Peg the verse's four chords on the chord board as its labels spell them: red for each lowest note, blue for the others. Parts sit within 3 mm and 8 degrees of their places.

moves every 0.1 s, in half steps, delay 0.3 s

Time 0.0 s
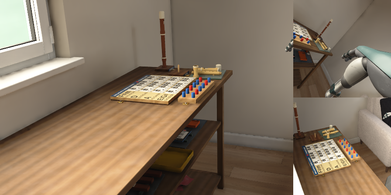C518 R650588629483588544478453585096t515488623i524605624m506606625e650492642

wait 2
Ri501500500
Ri502500500m501500500
Rm502500500
Rm502500500
hold
Ri501500500
hold
Rt500501500i500499500m500499500
R498494501t500511501i500485501m500488500
R493486504498498499500t500512501i500485501
R482470512495494497500t500515501i500487500m500488500
R472454520491492496500t500513500i500489500m500488500
R460438525487488495500t500512500i500488500m500488500
R449428530486484492500t500512500i500488500m500488500
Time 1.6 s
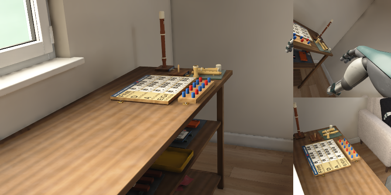C518 R648585630483589542476455586077t515500624i524590625m506594625e648487643

R436422533482482491500t500512500i500488500m500488500
R434430530482482491500t500510500i500489500m500488500
R458458518489488493500t500509500i500495500m500489500
R484486504t500502500i500496500m500495500
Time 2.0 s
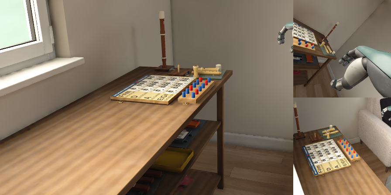C518 R638571636484594531465465587048t515515625i524576625m506580625e641457639

Rt500503500m500496500
R499500502t500499500i500499500m500499500
Rt500507499i500496499m500496499
Rt500504499i500498499m500498499 B504500502
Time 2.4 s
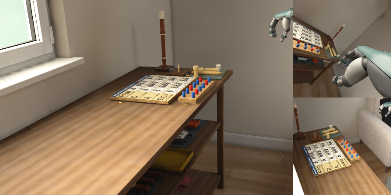C518 R633566638485596525459471587033t515522625i524569625m506570625e639444634

Rt501511498i500495499m500495498 B513500506
Rt500500501i500502501m500501501 B527500512
Rt500498501 B540501518
B551501523
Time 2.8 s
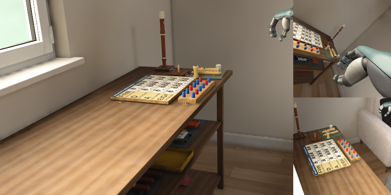C518 R631566638485595526459470586024t515527624i524566625m506566624e637444635

Ri500501500 B559501526
R498500499 B564502528
B566502530
R498500499 B564502528
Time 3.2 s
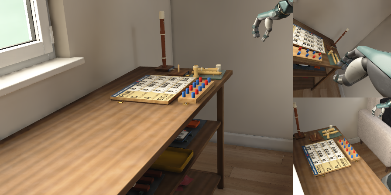C518 R613566646484596525455470584027t515526624i524568626m506568626e623444641

B559501524
B551501522
B542501518
R503498499 B529501514
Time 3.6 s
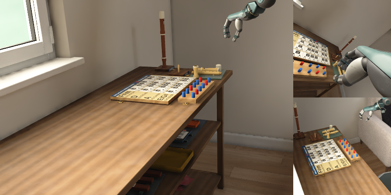C518 R584566657482596523448471580027t515526624i524568625m506568626e595444653

B515500506
hold
hold
hold
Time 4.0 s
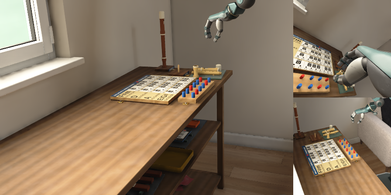C518 R566566662481596522444471577027t515526624i524568625m506568626e574443659

hold
hold
hold
hold
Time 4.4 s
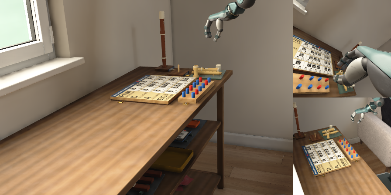C518 R567566662481596522444471577027t515526624i524568625m506568626e574443659

hold
hold
hold
R500506500e500508500
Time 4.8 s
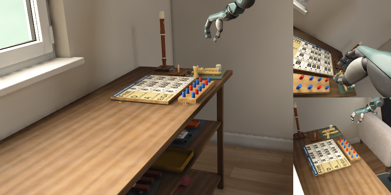C518 R568566662481596522444471577027t515526624i524568625m506568626e574443659

R500518500e500518500
R500532500e500532500
R500542500e500544500
R500552500e498554504
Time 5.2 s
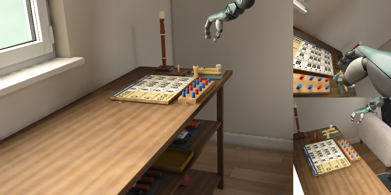C518 R567568662481596522444470577027t515526624i524568625m506568626e574445659

R500552500e498554504
R500546500e499546502
R500540500e500540500
R501538498e501538498
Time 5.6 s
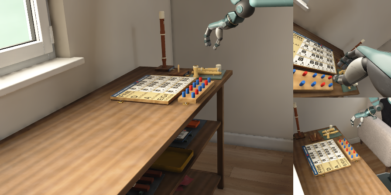C518 R567577662481596522444471577027t515526624i524568625m506568626e574453660

R500544500e500544500
R500542500e500542500
R500542500e500542500
R500540500e500540500
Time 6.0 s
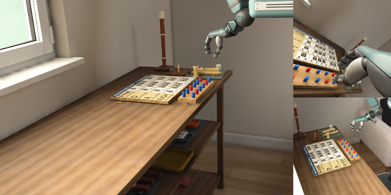C518 R567585662481596522444471577027t515526624i524568625m506568626e574462660

R500538500e500538500
R500534500e501534498
R500540500e500540500
R500540500e500540500
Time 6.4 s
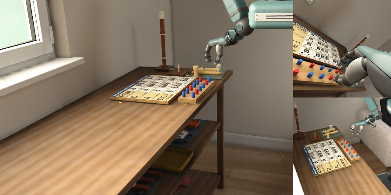C518 R567595662481596522444471577027t515526624i524568625m506568626e574473660

R500538500e500538500
R500536500e501536498
R500534500e502532496
R500526500e504522495
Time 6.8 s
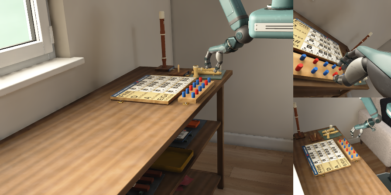C518 R567603662481596522444471577027t515526624i524568625m506568626e574481660

hold
hold
hold
hold
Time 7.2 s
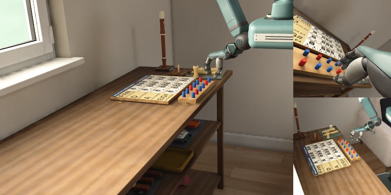C518 R567609662481596522444471577027t515526624i524568625m506568626e574486659

hold
R488502501494496495500t500502500i500498500m500498500
R476504504487494490500t500505499m500497499
R455506505484488486500t500501500i500499500m500499500
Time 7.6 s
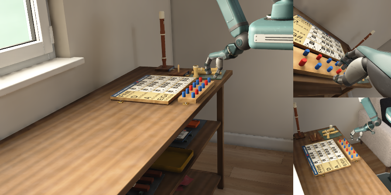C518 R567608662481596522444471577027t515526624i524568625m506568626e574486659

R439510507485484484500i500499500
R423514508485482484500
R414520508485482484500
R421526507485484484500
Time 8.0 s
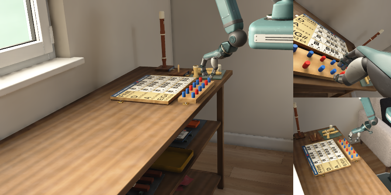C518 R561610662487598514437481576023t515528624i524567625m506566625e574479655

R437532506487488485500
R463536503
R485538499496498498500
R497532496
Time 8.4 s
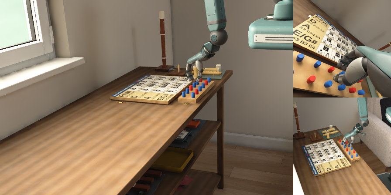C518 R546614664498600502427497569024t515527624i524566625m506567626e569474647

R501522498
hold
R500504500
hold
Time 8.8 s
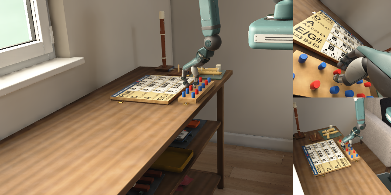C518 R543622664500600500426500568024t515527624i524566625m506567626e565481648

hold
Rt500505500i500495500m500494500
hold
Rt500505500i500494500m500494500
Rt500505500i500494500m500494500
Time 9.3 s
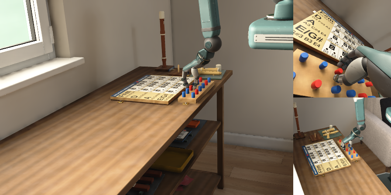C518 R542622664500600500426500568024t515527624i524566625m506567626e565482648

Rt500504500i500494500m500494500
Rt500505500i500494500m500494500
Rt500503499i500498499m500498499
Rt500509497i499497498m500497497
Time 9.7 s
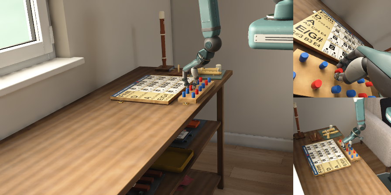C518 R542622664500600500426500568012t515533625i524560626m506560626e565482648

Rt501514495i499495497m500495496
Rt501514495m500494497
R500498500i498493498m500493497
R500492500
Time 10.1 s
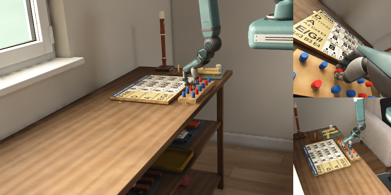C518 R543622664500600500426500568008t515534625i524557625m506558626e565482648

R500484500i498493498
R500472500
R499460502
R484454510500498500500
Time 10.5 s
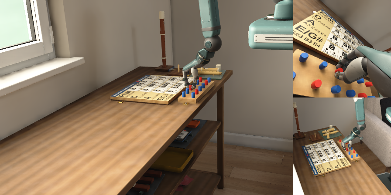C518 R543622664500600500426500568007t516535624i524557626m506558625e565481648

R466454519
R445466532500496500500
R427480543500496500500
R412492549500494500500
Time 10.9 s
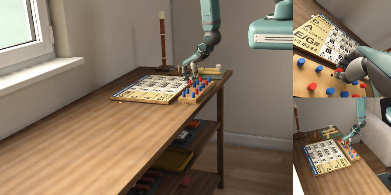C518 R541614664500600500426500567007t516535624i524557626m507558625e568474645

R406498553
R406500553500496500500
R406500553500496500500
R406500553502496501500
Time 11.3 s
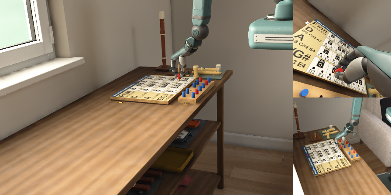C518 R527610672500600500424500565007t516535624i524557626m507558625e568471643

R406500553502496501500
R406500553
R406500553500498500500
R415506548
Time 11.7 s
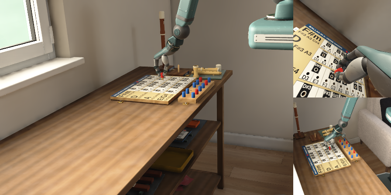C518 R508610684500600500422500563007t516535624i524557626m507558625e563478644

R425514542501498503500
R446528530
R466536519
R485534508
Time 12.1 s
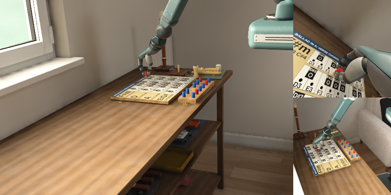C518 R489610695501600499421501561007t516535624i524557626m507558625e558490645

R495524502
R500512500
hold
hold
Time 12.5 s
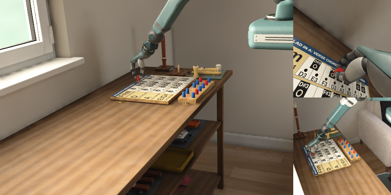C518 R480617699500600500421500561007t516535624i524557626m507558625e556503647

R500500500
hold
R502502501
R503504504
R501506503
R500510500
